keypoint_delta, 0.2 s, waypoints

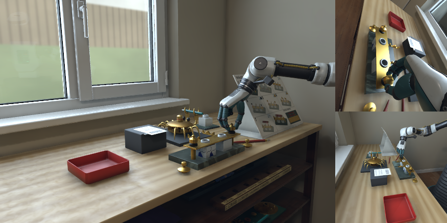R 230 228 940, 0 100 1, -97 1 -23, 17, tips 14 31 124, 24 64 125, 5 62 125, -10 41 57, -22 41 52. Base. Camera 317, 0 18 98, 100 2 0

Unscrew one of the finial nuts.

R501500500482500503518500494t501510497i499493498m500494498r499501500l500501499 B500500500
